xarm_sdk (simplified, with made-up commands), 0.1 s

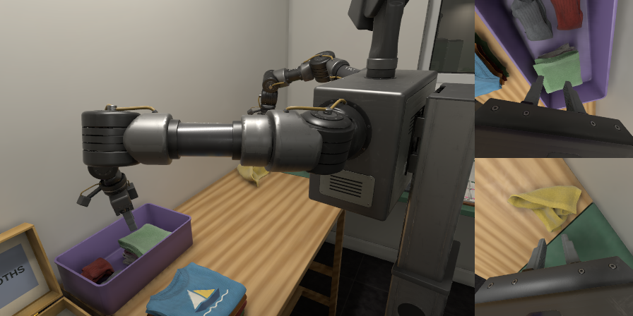R 652 -401 182, 11 5 -99, 90 -43 7, 31. L 577 392 169, 1 -20 -98, 91 -41 10, 40. Base. Camera -161 784 662, 59 -71 -37, -78 -63 -4
right.set_servo_cartesian([652.1, -400.7, 181.7, 175.7, -5.2, 65.1])
right.set_gripper_position(237)
left.set_servo_cartesian([577.4, 391.9, 169.4, 174.3, 10.3, 64.6])
left.set_gripper_position(307)
base.move(0.0, 0.0, 0.0)

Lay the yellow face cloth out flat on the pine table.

right.set_servo_cartesian([654.5, -405.6, 176.1, 179.8, -8.9, 55.3])
left.set_servo_cartesian([577.3, 392.0, 169.4, 174.3, 10.3, 64.6])
